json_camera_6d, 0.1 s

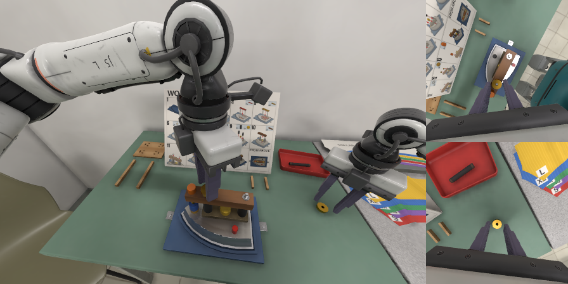R 337 176 417, 0 78 63, 69 46 -56, 39. L -12 96 310, 0 78 63, 44 57 -70, 36. Base. Camera 444, 0 -78 -63
{"right": {"position": [0.337, 0.176, 0.417], "rotation": [0.723, -0.431, 0.539, 0.690, 0.455, -0.562], "gripper": 0.039}, "left": {"position": [-0.012, 0.096, 0.310], "rotation": [0.899, -0.275, 0.341, 0.438, 0.568, -0.696], "gripper": 0.036}, "base": [0.000, 0.000, 0.000]}

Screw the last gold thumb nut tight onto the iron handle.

{"right": {"position": [0.337, 0.176, 0.417], "rotation": [0.723, -0.431, 0.539, 0.690, 0.455, -0.562], "gripper": 0.039}, "left": {"position": [-0.012, 0.096, 0.310], "rotation": [0.587, -0.509, 0.629, 0.809, 0.372, -0.454], "gripper": 0.036}, "base": [0.000, 0.000, 0.000]}
